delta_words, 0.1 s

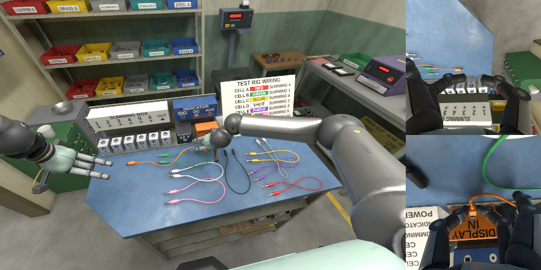R 34 625 538, -15 80 58, -97 -1 -23, 7, tips 0 -15 144, 23 78 144, 0 10 146, -23 78 145. L -417 482 285, 0 98 21, -100 1 -1, 24, tips 0 22 129, 23 -103 129, 0 -20 130, -23 -100 132. Base. Camera 1516, 0 72 69, 100 0 0

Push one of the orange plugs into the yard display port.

R right 1 up 1 away 2 close 7t500526486i500501500m500462474r500501500 L right 0 close 1t500500500i500500500m500499500r500496496 B500500500
